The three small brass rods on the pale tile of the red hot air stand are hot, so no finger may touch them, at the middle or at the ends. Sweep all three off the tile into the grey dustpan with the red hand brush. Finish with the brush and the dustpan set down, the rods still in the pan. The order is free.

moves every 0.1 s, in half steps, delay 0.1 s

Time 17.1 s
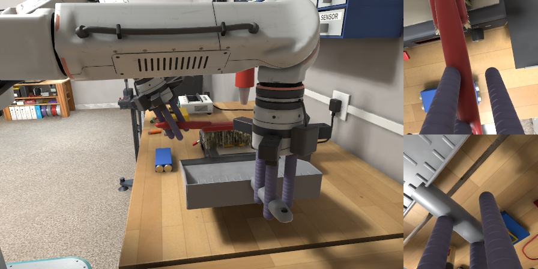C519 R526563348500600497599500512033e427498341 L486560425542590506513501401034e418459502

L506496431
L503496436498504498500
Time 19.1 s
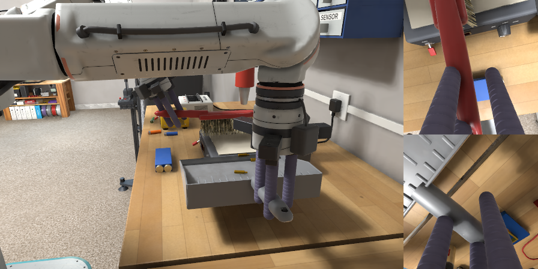C519 R526562348500600497599500512033e427498341 L484557443542590504512499401034e417458518

L489498568e490498549
L492498542
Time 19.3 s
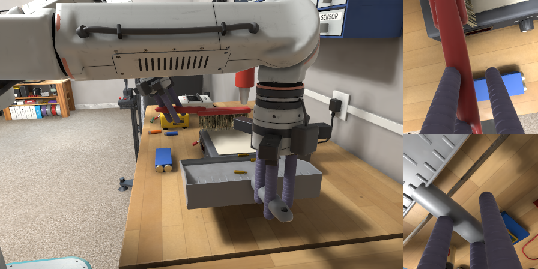C519 R526562348500600497599500512033e427499341 L483557453542591504512499401034e415456528

L496496519
hold
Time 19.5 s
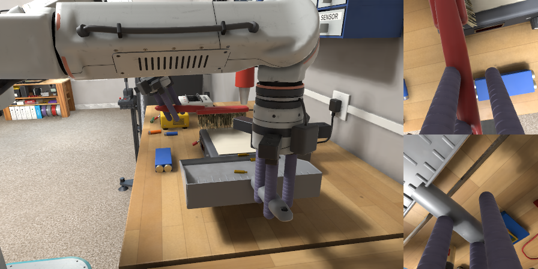C519 R526562348500600497599500512033e427498341 L483557456542591505512499401034e414456532

hold
hold
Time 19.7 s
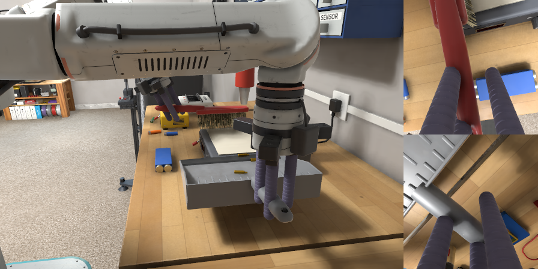C519 R526563348500600497599500512033e427498341 L483557456542591505512500401034e414456532

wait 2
L496494503
hold
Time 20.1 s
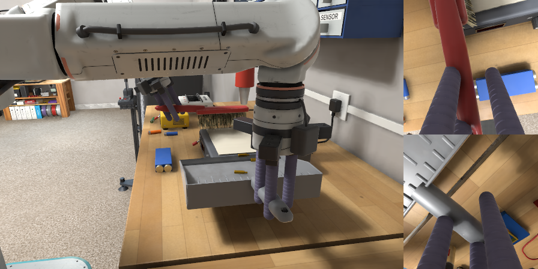C519 R526562348500600497599500512033e427498341 L483557456542591505512500401034e414456532

hold
L498496498
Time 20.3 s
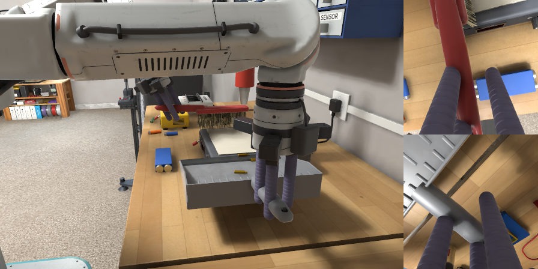C519 R526563348500600497599500512033e427498341 L482557456542591505512500401034e414456532

L499496486
L501496467
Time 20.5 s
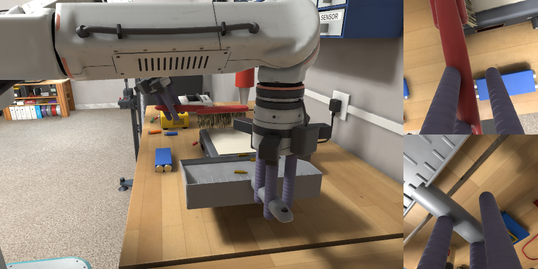C519 R526563348500600497599500512033e427498341 L482557456542591505512500401034e414456532

L504496442e519516443
L508496419e522522426
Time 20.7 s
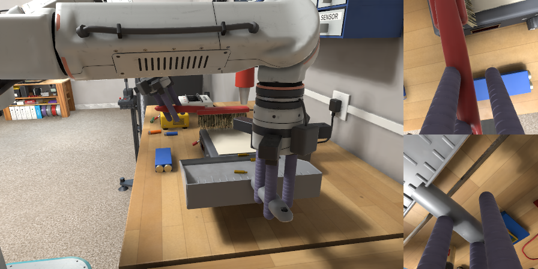C519 R526562348500600497599500512033e427498341 L483557452542591505512500401034e415456528

L509498406e521524412
L509498402e518526409
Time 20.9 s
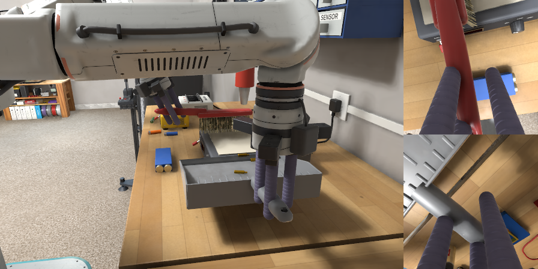C519 R526563348500600497599500512033e427499341 L484557443541591505513500401034e417458521

L506500411e513526414
L505506423499500496500e509530425
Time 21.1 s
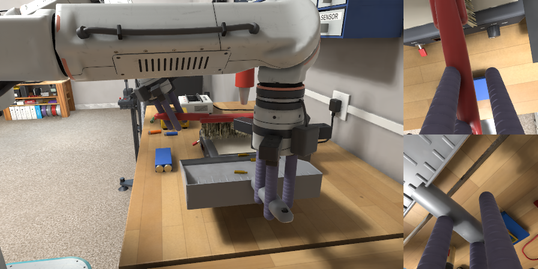C519 R526563348500600497599500512033e427499341 L485557432541591506513500401034e419460511

L504510440
L504510452
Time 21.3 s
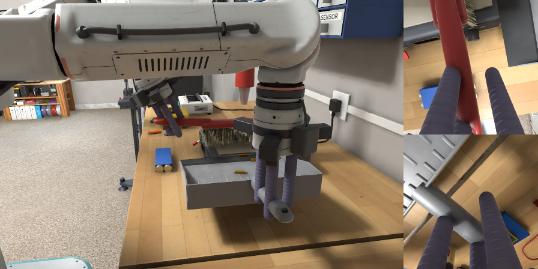C519 R526563348500600497599500512033e427499341 L486558423542591506513500401034e420463502

L505506454499502496500
L503502453499504496500
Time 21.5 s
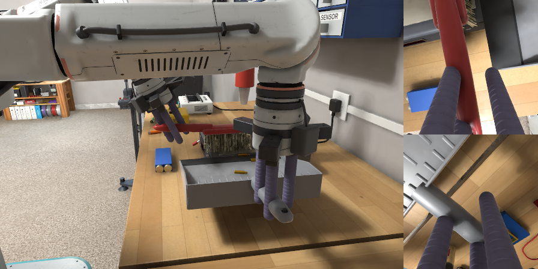C519 R526563348500600497599500512033e427499341 L487560417542591506513500401034e420465497

L504498448500506498500e503536454
L503496444
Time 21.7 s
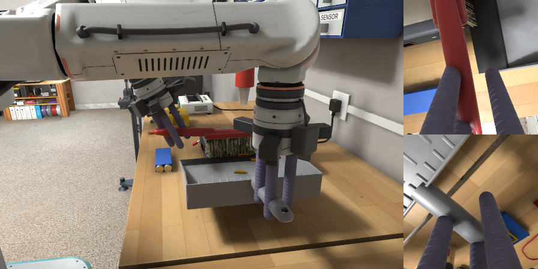C519 R526563348500600497599500512033e427498341 L487560412542591505511500401034e420467492

L505496444499504496500
L502498442500506498500
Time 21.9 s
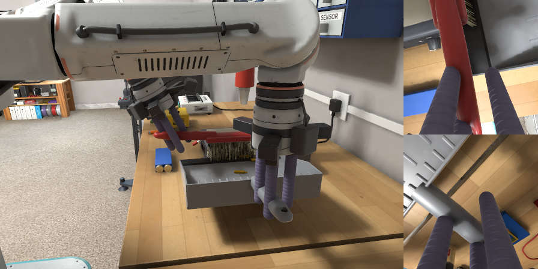C519 R526562348500600497599500512033e427498341 L488560406542591505510500401034e419470487

L502498449498506500500e497542454
L501498457498506500500e505560473
